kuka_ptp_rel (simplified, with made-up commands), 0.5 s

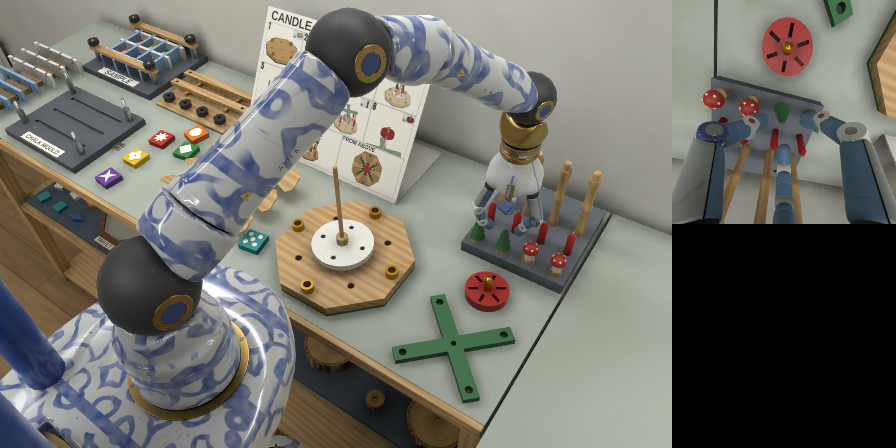R joints 13 56 -13 73 14 53 -104, 599 -198 105, 0 1 -100, 24 97 1, 42, tips 0 -29 147, 25 15 147, -25 14 147. Torso joints 561. Base. Camera -122 -447 879, 52 46 -72, 60 -80 -8

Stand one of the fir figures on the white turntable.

PTP_REL {A1 0.38, A2 3.74, A3 0.67, A4 -0.59, A5 0.00, A6 -3.58, A7 0.11}
GRIP(22.0)
SET_thumb({thumb_x 0.0, thumb_y 8.0, thumb_z 0.0})
SET_index({index_x -6.0, index_y -3.4, index_z 0.0})
SET_middle({middle_x 7.4, middle_y -4.4, middle_z 0.1})
